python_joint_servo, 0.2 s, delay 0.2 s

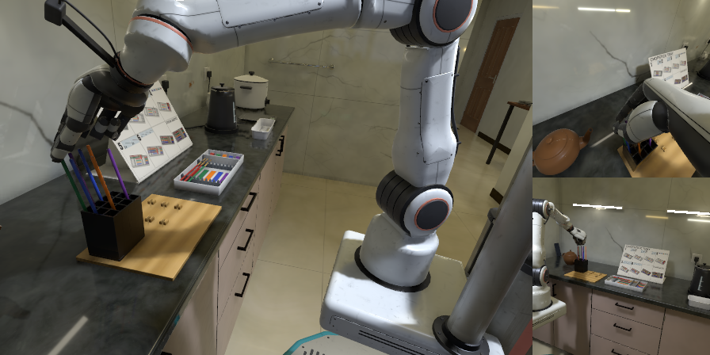R joints -34 7 98 -57 48 97, 675 310 1101, 36 42 -83, 78 -63 2, 0, tips 22 55 176, 23 78 178, 9 61 99, -14 57 88, -30 57 79. Torso joints 440. Base. Camera 162 647 1309, 31 -85 -42, -92 -37 9
arm.servo_j([-0.589, 0.125, 1.713, -0.989, 0.833, 1.690])
arm.gripper.move(0.000)
arm.move_thumb(0.022, 0.055, 0.176)
arm.move_index(0.023, 0.078, 0.178)
arm.move_middle(0.009, 0.061, 0.099)
arm.move_ring(-0.014, 0.057, 0.088)
arm.move_little(-0.030, 0.057, 0.079)
torso.move(0.440)
base.move(0.000, 0.000, 0.000)

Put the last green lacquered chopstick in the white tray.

arm.servo_j([-0.592, 0.128, 1.668, -0.969, 0.870, 1.638])
arm.move_thumb(0.023, 0.062, 0.174)
arm.move_index(0.024, 0.070, 0.176)
arm.move_middle(0.009, 0.061, 0.094)
arm.move_ring(-0.015, 0.058, 0.083)
arm.move_little(-0.030, 0.058, 0.075)
